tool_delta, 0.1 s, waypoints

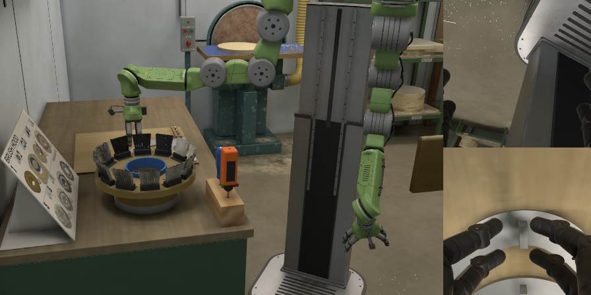R -328 667 1723, 0 100 1, -26 -1 97, 26, tips 18 -21 146, 18 21 146, -18 21 147, -18 -21 146. L 554 982 1520, 23 84 48, -97 24 6, 126, tips 18 74 147, 18 -74 147, -18 -74 147, -18 74 147. Base. Camera 1577, 1 37 93, 100 -2 0

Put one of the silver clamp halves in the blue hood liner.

R495503496501500500499t500501500i500500500m500500500r500500500 L498498502499501501500 B499500500
